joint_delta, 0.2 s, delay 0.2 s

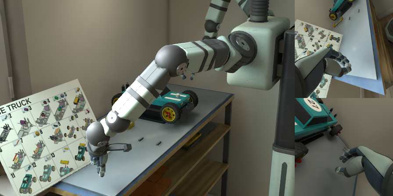R joints 141 17 1 135 7 32 -12, 432 -234 149, 0 0 -100, 100 -1 0, 23, tips 12 21 104, 20 57 105, 5 58 105, -9 34 55. L joints 133 72 -21 67 -21 -52 -103, 360 572 71, 1 1 -100, -66 75 0, 9, tips 13 -29 104, 20 -51 105, 6 -50 105, -8 -34 49. Torso joints 776. Base. Camera -384 1565 772, 47 -81 -35, -87 -49 -1

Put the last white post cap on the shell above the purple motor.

R500500500500500500500501t500500500i500500500m500501500r500500500 L509497491502498498503491t501491497i499505499m500505498r500499499 B500500500
